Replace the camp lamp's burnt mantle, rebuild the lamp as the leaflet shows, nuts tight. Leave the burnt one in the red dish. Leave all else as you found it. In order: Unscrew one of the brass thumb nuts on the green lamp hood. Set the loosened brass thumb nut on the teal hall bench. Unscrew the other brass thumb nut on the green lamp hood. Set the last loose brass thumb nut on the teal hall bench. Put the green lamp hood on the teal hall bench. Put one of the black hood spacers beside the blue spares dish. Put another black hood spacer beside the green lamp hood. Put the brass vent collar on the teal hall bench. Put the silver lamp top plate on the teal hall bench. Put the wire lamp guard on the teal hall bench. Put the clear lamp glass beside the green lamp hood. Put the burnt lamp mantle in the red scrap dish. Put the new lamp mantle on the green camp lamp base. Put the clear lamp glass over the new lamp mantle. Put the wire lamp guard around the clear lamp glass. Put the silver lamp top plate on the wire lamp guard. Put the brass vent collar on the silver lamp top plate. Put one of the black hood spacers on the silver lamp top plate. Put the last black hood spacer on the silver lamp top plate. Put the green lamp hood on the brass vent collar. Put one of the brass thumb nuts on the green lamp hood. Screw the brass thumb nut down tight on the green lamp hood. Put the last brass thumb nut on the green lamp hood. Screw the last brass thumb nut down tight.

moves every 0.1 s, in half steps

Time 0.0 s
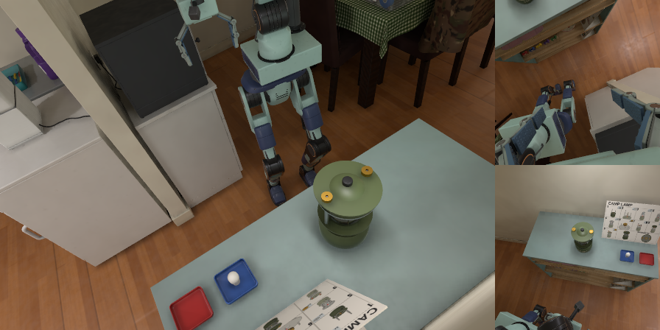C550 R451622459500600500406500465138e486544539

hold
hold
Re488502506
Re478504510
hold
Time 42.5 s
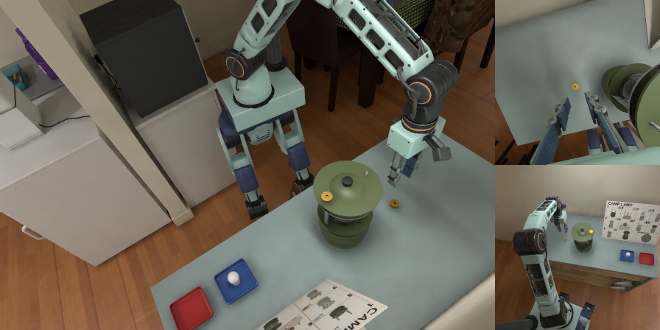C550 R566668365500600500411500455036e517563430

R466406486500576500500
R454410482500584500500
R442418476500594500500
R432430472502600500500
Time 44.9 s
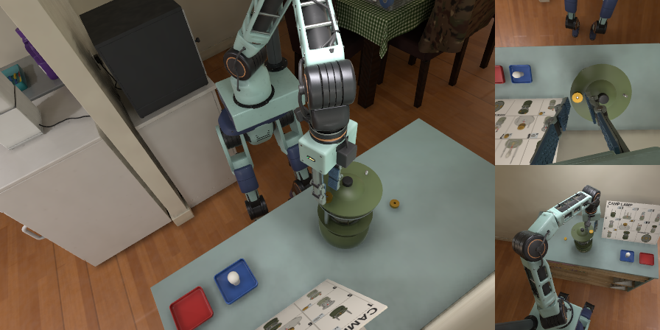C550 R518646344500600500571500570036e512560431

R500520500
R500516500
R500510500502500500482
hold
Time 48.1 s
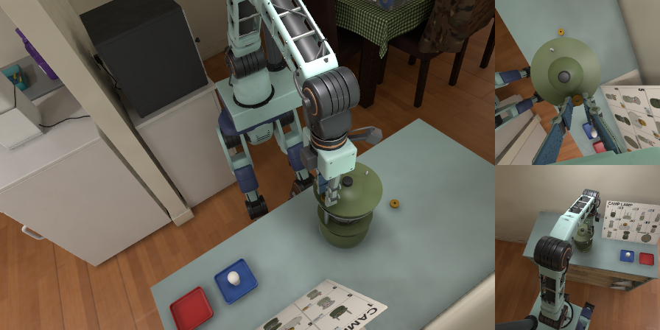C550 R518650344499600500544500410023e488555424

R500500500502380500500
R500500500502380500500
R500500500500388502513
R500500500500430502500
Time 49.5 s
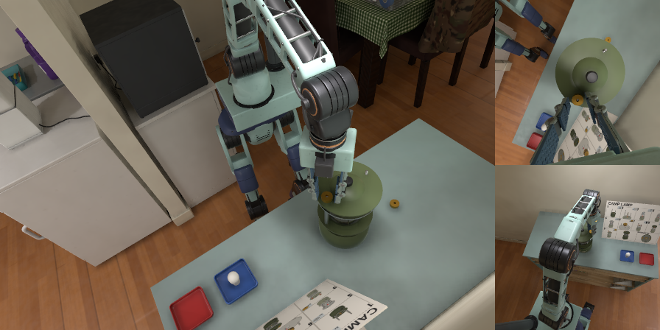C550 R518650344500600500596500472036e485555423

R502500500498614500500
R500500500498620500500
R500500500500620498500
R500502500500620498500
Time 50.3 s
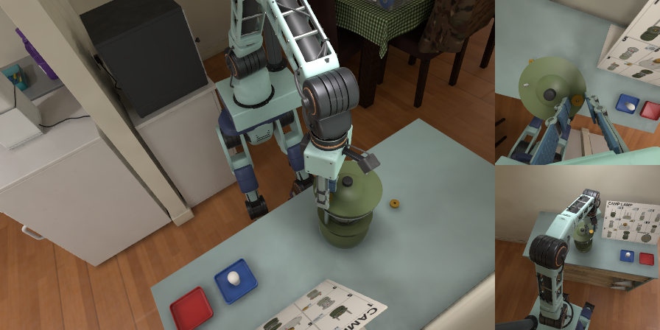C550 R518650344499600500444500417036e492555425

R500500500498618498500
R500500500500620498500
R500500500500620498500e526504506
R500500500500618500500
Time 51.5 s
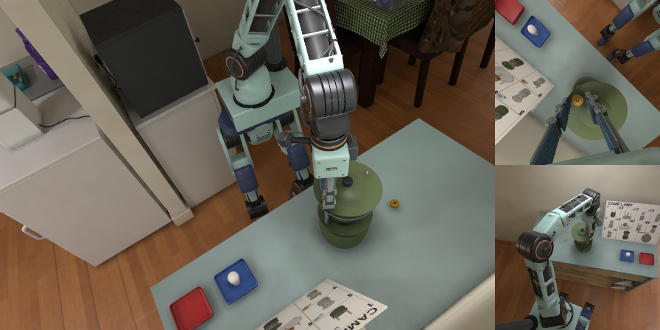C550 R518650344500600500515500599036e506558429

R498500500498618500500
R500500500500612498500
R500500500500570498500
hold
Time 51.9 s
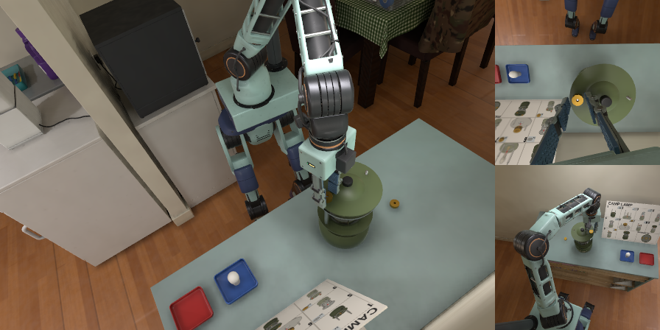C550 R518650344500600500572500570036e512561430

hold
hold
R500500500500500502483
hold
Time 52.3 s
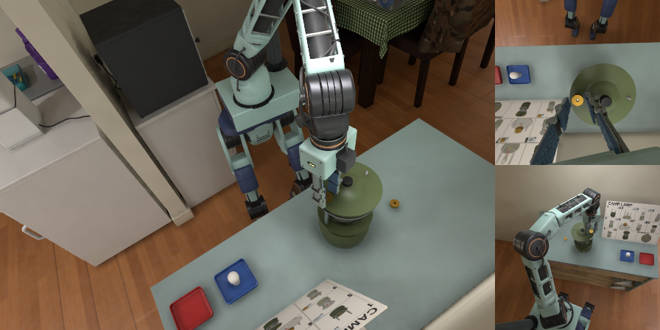C550 R518650344500600500572500570032e512561430

R500500500500500500500
hold
hold
hold
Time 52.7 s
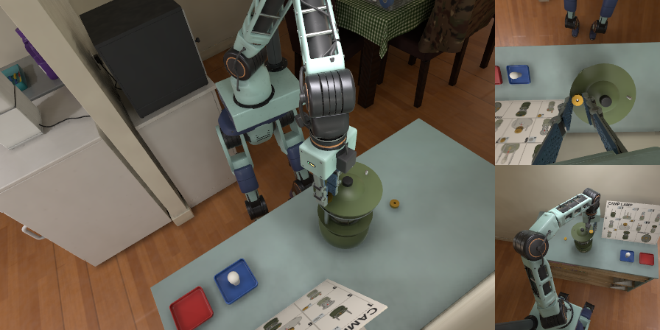C550 R518650344500600500572500570025e512561430

R500502500500472500492
R500502500500426500500
R500502500502392500500
R500504500502382500500
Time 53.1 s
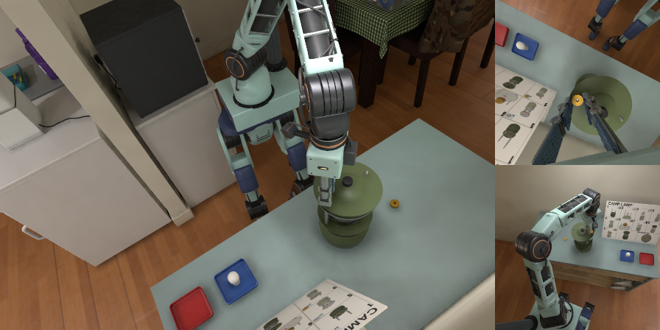C550 R518650344500600500521500598024e509559429

R500504500502380500500
R500504500500380500500
R500504500502380500500
R500504500502380502500
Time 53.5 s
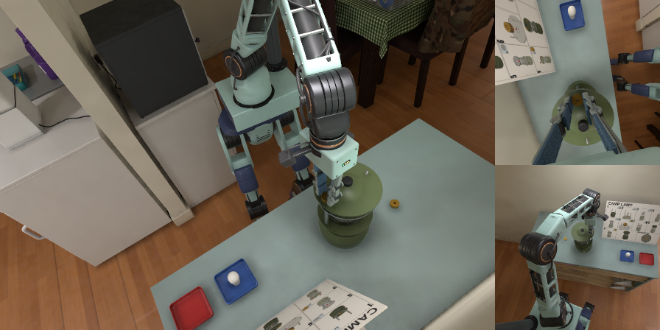C550 R518650344500600500437500578024e502557428

R500504500502380502500
R500504500502380500500e484496494
R500504500502380500500
R500504500500380502500
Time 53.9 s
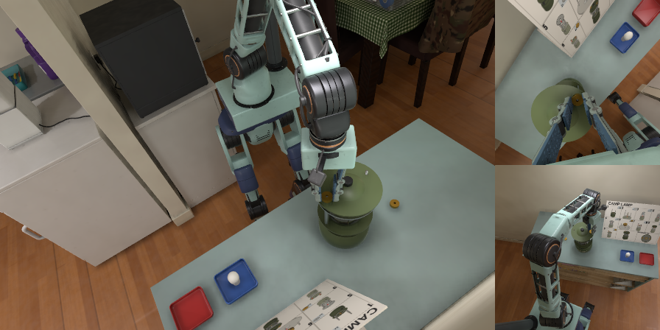C550 R518650344500600500400500500024e498556427

R500504500500380502500
R502504498502378502500
R502504498502380502500
R502504500500382502500
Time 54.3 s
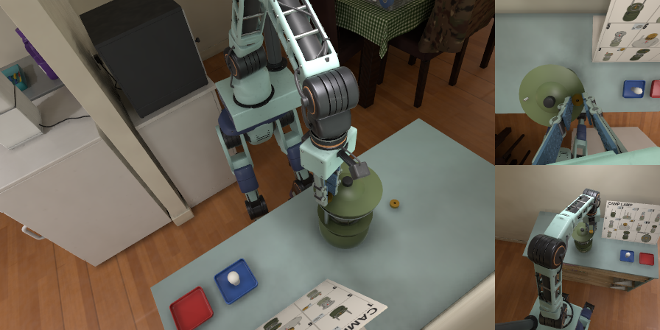C550 R518650344500600500438500421024e494555426

R502504500500380500500
R502504500502380500500
R502504500502378502500
R502502500502380502500
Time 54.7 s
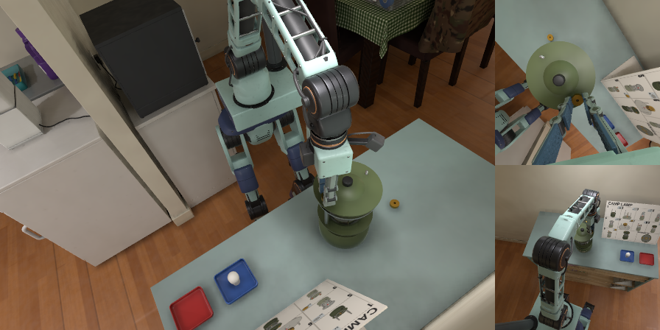C550 R518649344499600499523500403024e489555425

R502502500502382500500
R502502500502380500500
R502502500502380502500
R502502500502382502500
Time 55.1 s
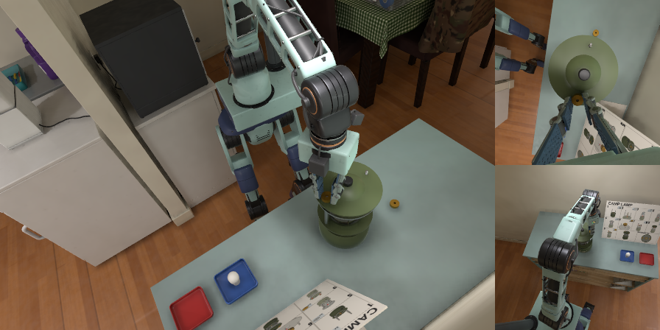C550 R518649344500600499591500458024e485555423

R502502500502408502512e494502494
R500502500502454500500
hold
hold
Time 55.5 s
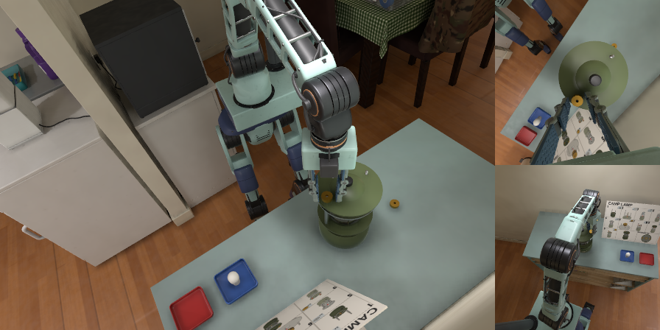C550 R518650344500600500599500488037e484555422

R500498500498528500500
R502500500498576500500
R500500500500608500500
R500500500500618498500
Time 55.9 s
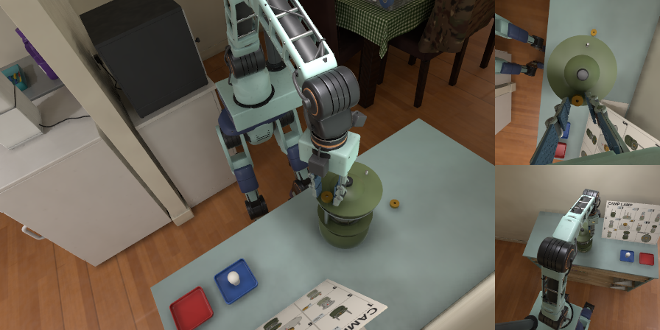C550 R518650344500600500576500435037e486555423

R500500500498620498500
R500500500498620500500
R500500500500620500500
R500502498500620498500
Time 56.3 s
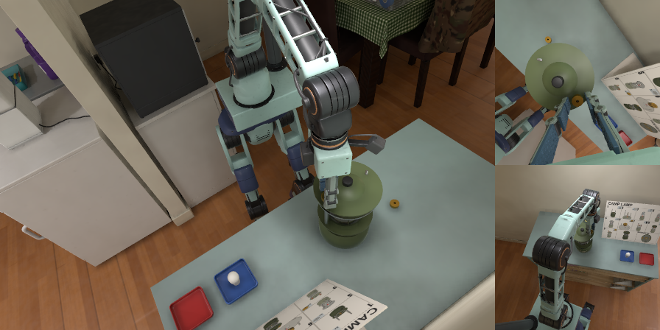C550 R518650344500600500495500400037e490555424

R498500500500618498500
R500500500500618500500
R502500500500620500500e526504508
R502502500498620500500
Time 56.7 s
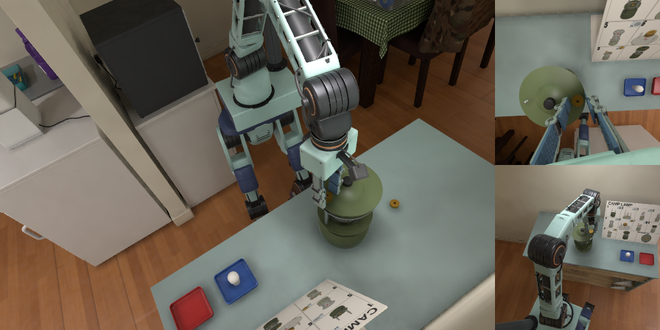C550 R518650344500600500420500440037e494556425

R500500500498620498500
R498500500498620498500
R498500500500620500500
R500500500500620500500
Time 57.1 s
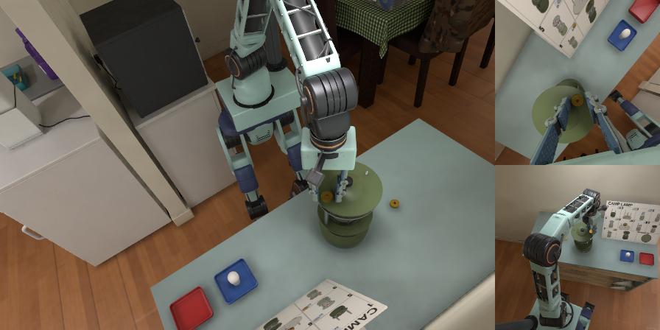C550 R518650344500600500403500526037e498556427

R500500500500618498500
R500500500500620498500
R500500500500620500500e530508508
R500500500498620500500
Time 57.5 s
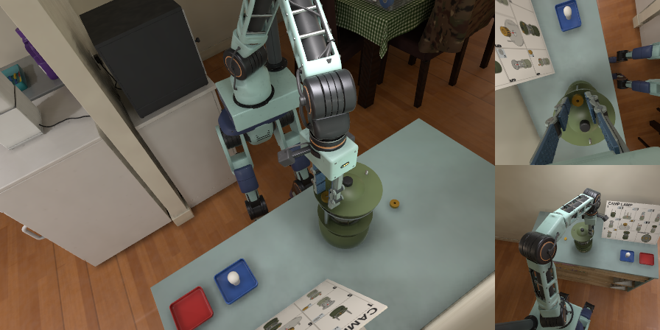C550 R518650344500600500460500591037e503557428

R502500500498618500500
R500500500500622500500
R500500500500620500500
R500500500498620500500
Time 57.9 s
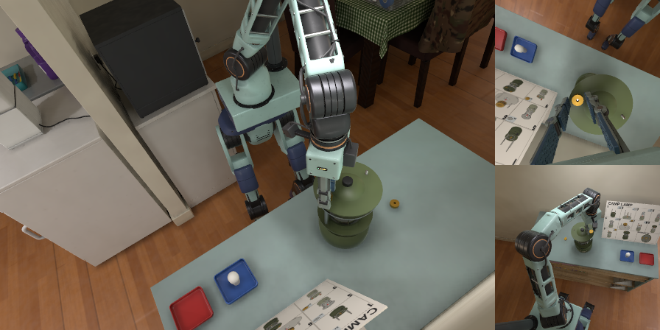C550 R518650344500600500546500589037e509559429

R498500502498592500500
R500500502500546500500
R500500500
hold
hold
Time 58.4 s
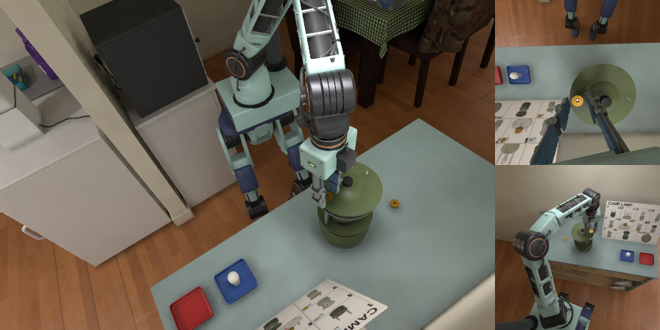C550 R518650344499600500572500570037e512561430

R500500500500500500482
hold
hold
hold
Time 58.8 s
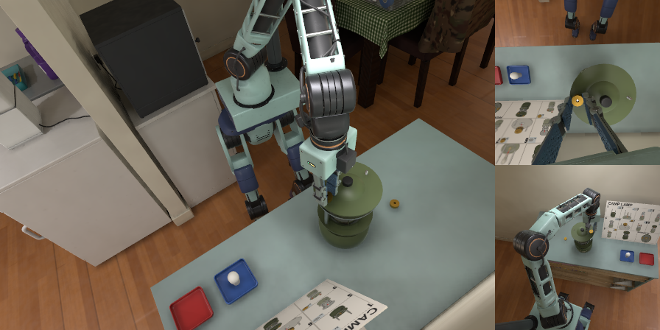C550 R518650344499600500572500570025e512561430

hold
hold
R500500500500472500492
R500502500500426500500
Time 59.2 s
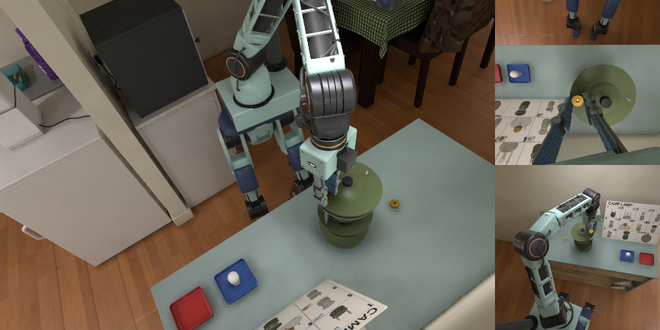C550 R518650344499600500566500575025e511560430

R500502498500392500500
R500504498502382500500
R500504498502380500500
R500504500502382500500e480494496
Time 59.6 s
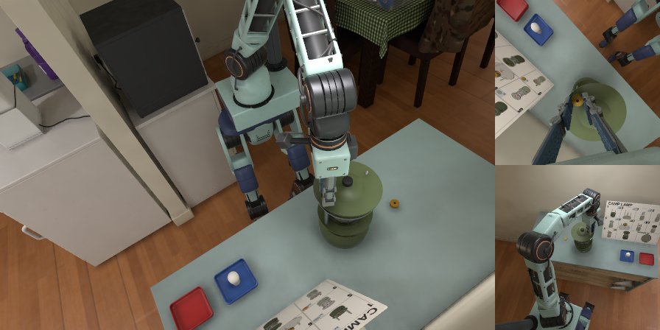C550 R518650344500600500488500599024e505558429

R500504500500380500500
R502504500502380500500
R502504500502382502500
R500504500502382502500
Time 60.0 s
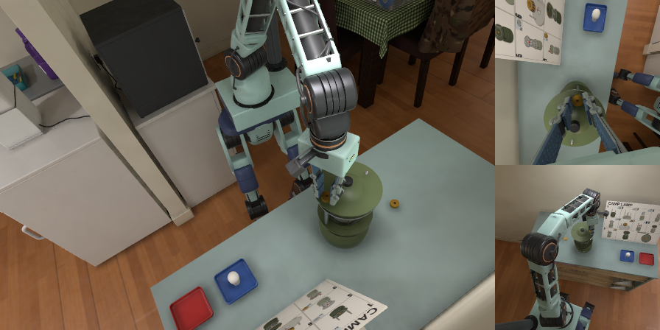C550 R518650344500600500415500552024e500557428

R500504500502380500500
R500504500502380500500
R500504500502382500500
R500504500502382502500
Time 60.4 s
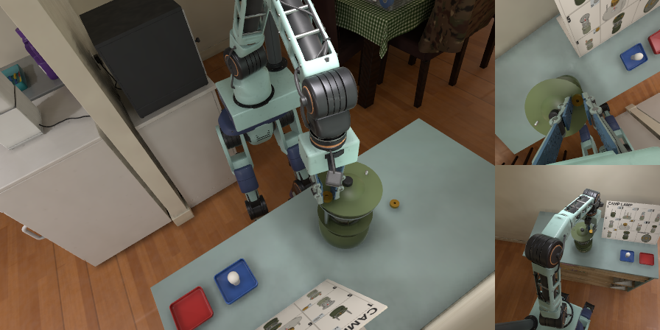C550 R518650344500600500406500466024e495556426

R500504500500380502500
R500504500500378502500
R500504498502380502500
R500502498502382502500
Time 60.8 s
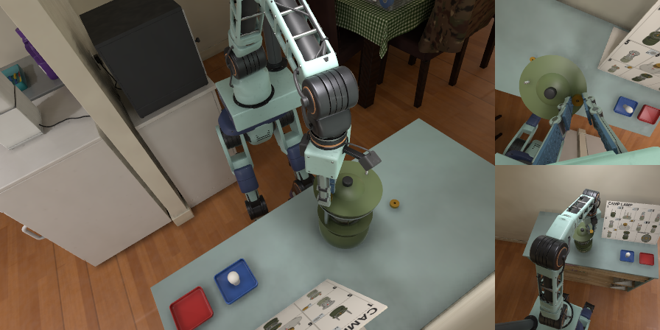C550 R518650344500600500468500405024e491555425

R500502498502380500500
R500502498500380500500
R500502498500380500500e488500496
R500502498502382502500
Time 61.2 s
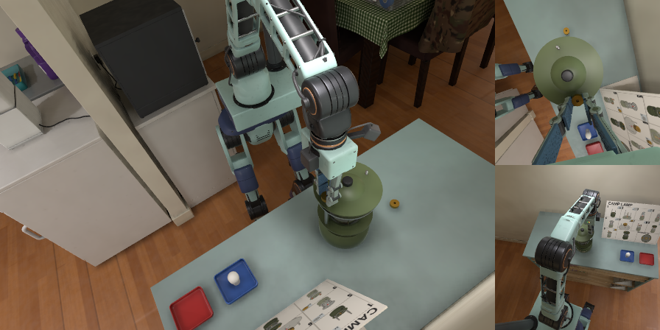C550 R518650344500600500553500415024e488555424

R500502498502378502500
R500502498502380500500
R500502498500408500512
R500502498500456500500
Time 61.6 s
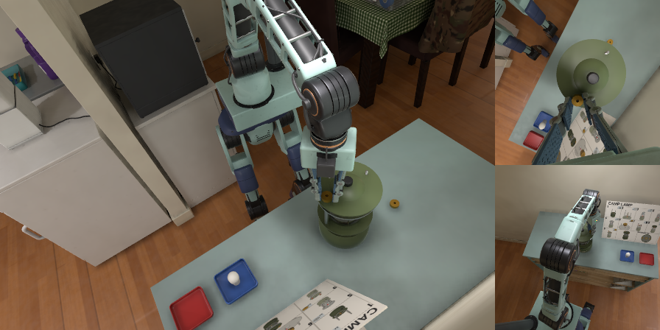C550 R518650344500600500598500482025e484555422

hold
hold
R500498502498528500500
R500498500498574500500
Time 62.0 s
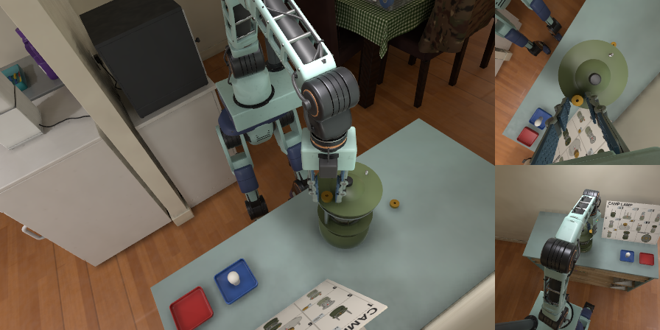C550 R518650344500600500598500480036e484555422

R502500500500608498500
R500502500500618498500
R500502500500620500500
R500500500498620500500
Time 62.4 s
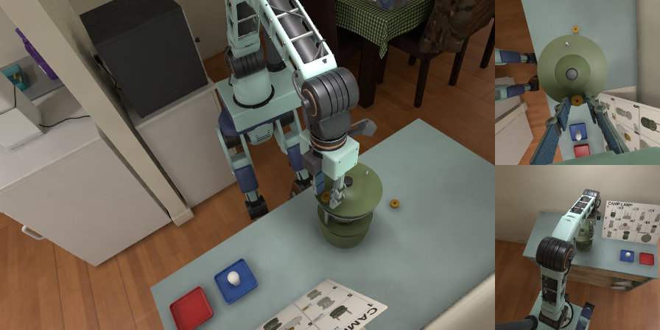C550 R518650344500600500549500413036e488555423

R500500500498618500500
R500500500500620498500
R500500500500620498500
R500500500500620500500e524502508
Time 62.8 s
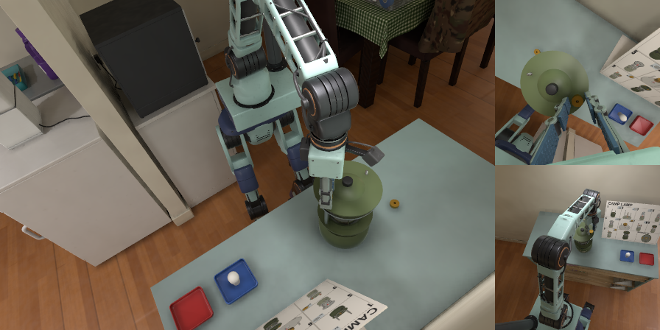C550 R518650344500600500463500407036e491555425

R500500500498620500500
R500500500498618500500
R498500500500620498500
R500500500500620498500
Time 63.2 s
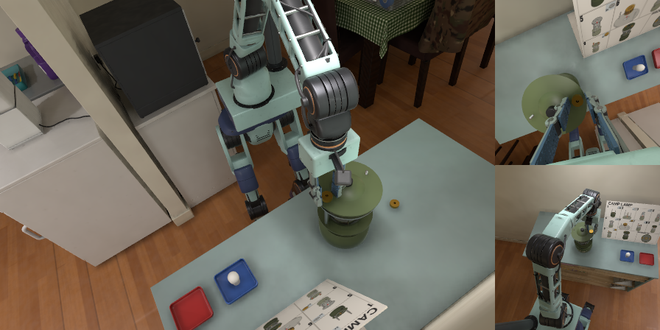C550 R518650344500600500404500471037e496556426

R500502500498620500500
R502502500498618500500
R500500500500620498500
R500500500500618498500e528506506
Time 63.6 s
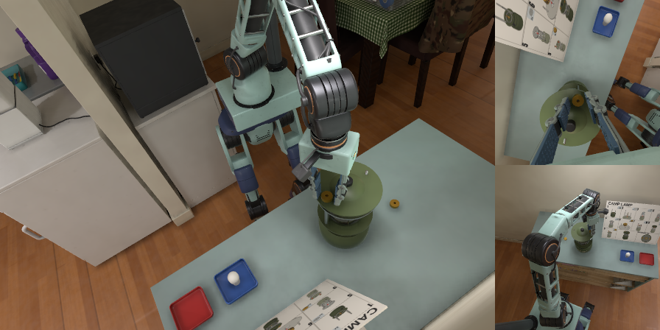C550 R518650344500600500418500557037e500557427

R500500500500618500500
R502500502500620500500
R498500500498620500500
R498500500498618500500
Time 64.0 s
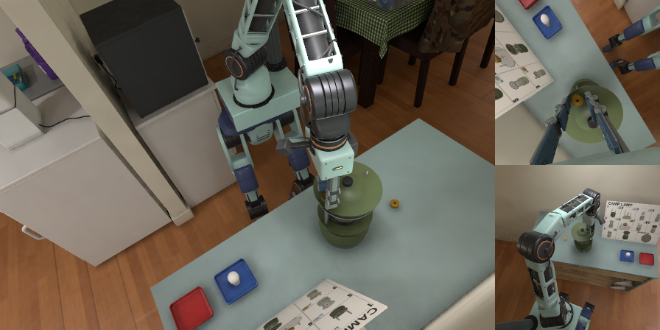C550 R518650344500600500492500600036e506558429

R500500500500620500500
R500500500500618498500
R500500500498594500500
R500500502500546500500
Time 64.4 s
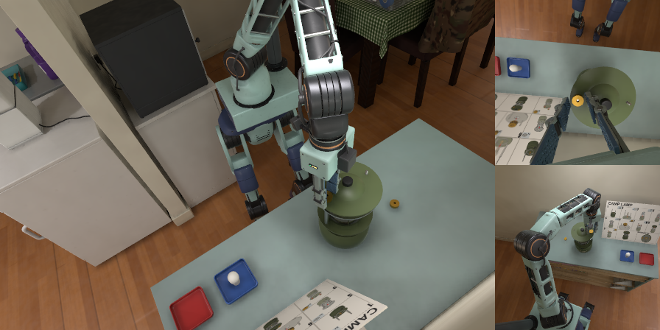C550 R518650344500600500568500573037e511560430

R500500500500512500500
hold
hold
R502500500500498500482
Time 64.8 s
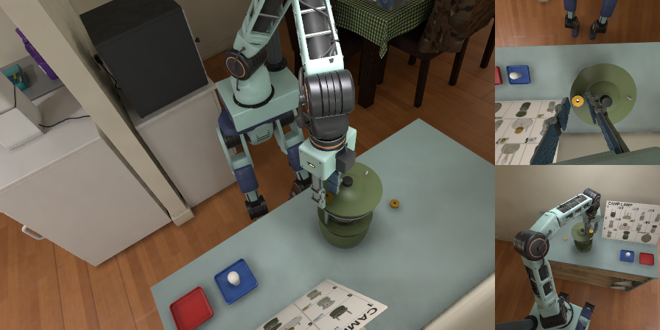C550 R518650344500600500572500570037e512560430

hold
R500500500
hold
hold
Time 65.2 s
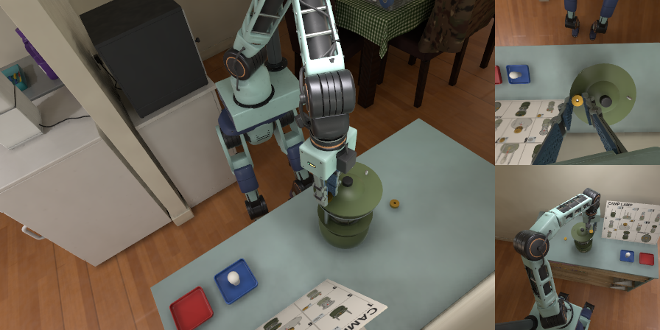C550 R518650344500600500571500570023e512560430

hold
R500500500500474500494
R500500500500426500500
R500502500500392500500
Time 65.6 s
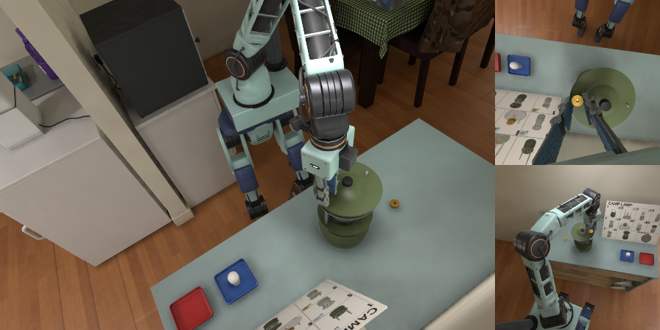C550 R518650344500600500552500586023e510559430

R500502500500382502500e478492496
R500502500502382502500
R500502500502382502500
R500502498502380500500
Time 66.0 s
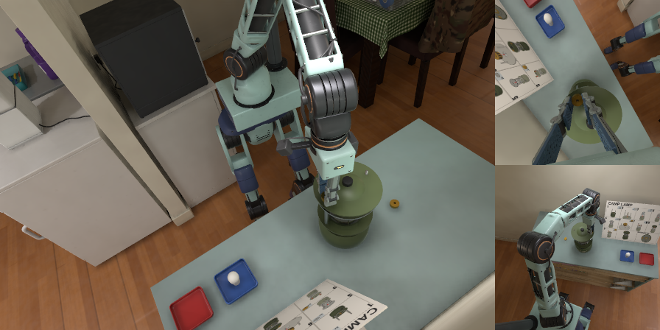C550 R518650344499600500467500594023e504558429

R500502498502378500500
R500502498502382500500
R500502498500380500500
R500502498500380500500
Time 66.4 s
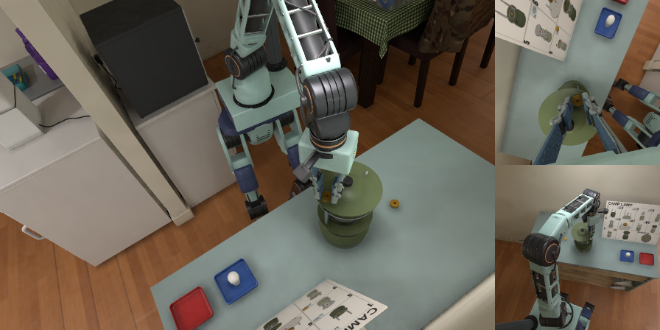C550 R518650344500600500405500532023e499556427

R500502498502380502500
R500502498502382502500
R502502498500380502500
R502502498500380500500
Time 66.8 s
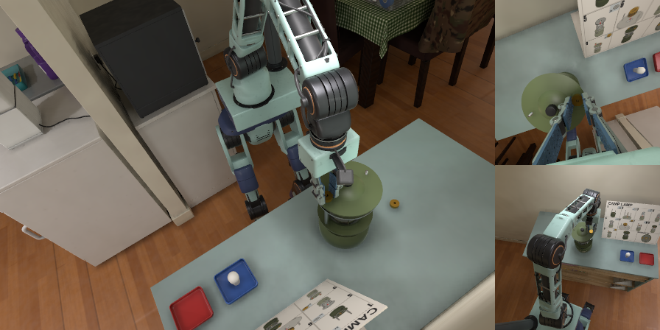C550 R518650344500600500416500446023e494555426

R502502498500380500500
R502502498500380502500e488500496
R502502498500382502500
R502502498502380502500
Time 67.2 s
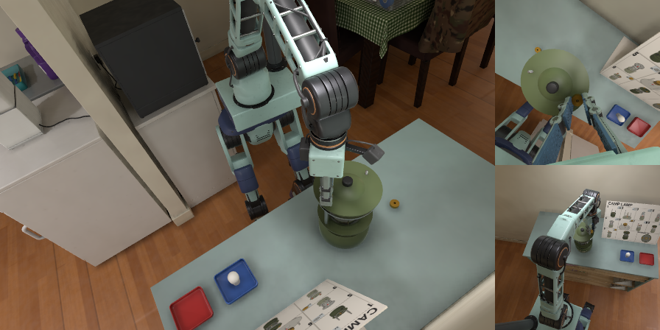C550 R518650344500600500489500401023e491555425

R502502498502378500500
R502502498500382500500
R502502500500380500500
R502502500502380500500
